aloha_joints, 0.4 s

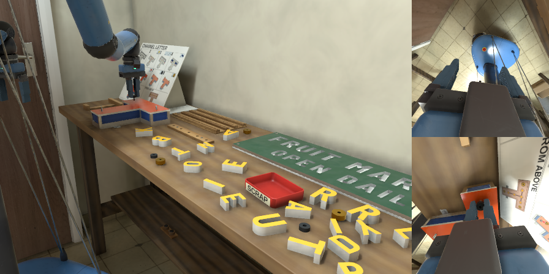R joints -21 28 68 0 -97 -40, 571 -32 76, 0 0 -100, 87 -50 0, 17. L joints 6 -33 139 0 -106 -1, 229 231 106, 0 0 -100, 10 -99 1, 92. Torso joints 743. Base. Camera -595 -892 360, 86 40 -32, 41 -91 -1
[0.113, -0.573, 2.425, 0.005, -1.851, -0.010, 0.98, -0.359, 0.495, 1.188, 0.001, -1.686, -0.693, 0.19, 0.743, 0.000, 0.000, 0.000]

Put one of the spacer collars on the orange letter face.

[0.113, -0.573, 2.425, 0.005, -1.851, -0.010, 0.98, -0.359, 0.493, 1.181, -0.001, -1.675, -0.692, 0.00, 0.743, 0.000, 0.000, 0.000]
